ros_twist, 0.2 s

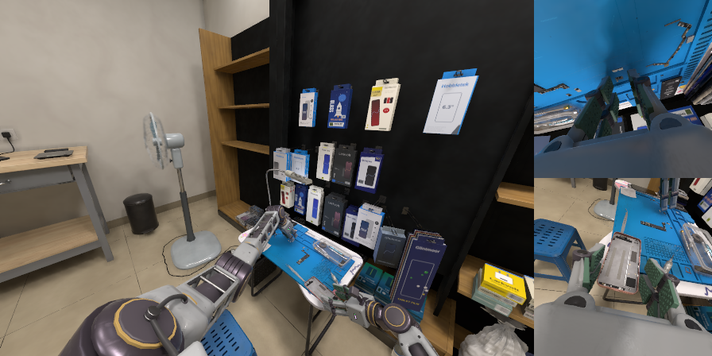R 605 258 34, 9 87 -49, 99 -11 0, 66. L 769 598 40, 54 -3 -84, 7 100 0, 26. Camera 90 71 690, 64 69 -34, 73 -68 0

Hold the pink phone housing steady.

right_twist: {linear: {x: 0.000, y: 0.000, z: 0.000}, angular: {x: 0.00, y: 0.00, z: 0.00}}
right_gripper: {position: 0.057}
left_twist: {linear: {x: -0.004, y: -0.007, z: 0.003}, angular: {x: 0.00, y: 0.00, z: 0.00}}
left_gripper: {position: 0.026}
